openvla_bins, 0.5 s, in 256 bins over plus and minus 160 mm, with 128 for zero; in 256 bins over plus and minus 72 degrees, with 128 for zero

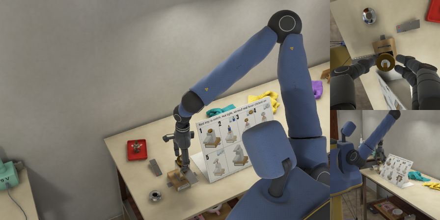R 77 216 1553, 3 77 64, -18 -62 76, 54, tips 0 -39 176, 15 37 178, -15 37 178. Camera 1316, -2 -77 -64

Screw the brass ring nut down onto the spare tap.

128 127 128 128 128 128 46 128 147 124 128 114 125 128 114 125
